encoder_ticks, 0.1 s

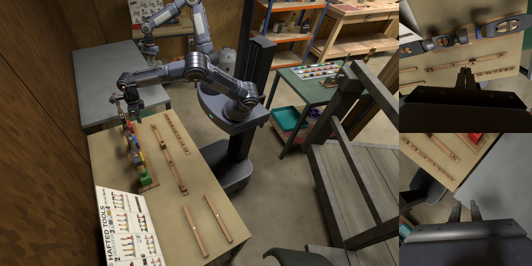R joints 59 8 30 101 -13 60 -71, 374 -426 1087, 12 12 -99, 71 -71 0, 21. L joints -21 57 5 58 -23 75 14, 582 11 1047, 0 0 -100, -30 -95 0, 2. Torso joints 596. Base. Camera 622 800 1746, -30 -60 -74, -89 45 -1
2721,2137,2386,3202,1896,2726,1243,21,1812,2696,2103,2712,1784,2897,2213,2,596,0,0,2048

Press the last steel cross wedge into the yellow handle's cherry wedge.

2721,2137,2386,3202,1896,2726,1243,21,1825,2717,2083,2619,1802,2953,2259,0,596,0,0,2048
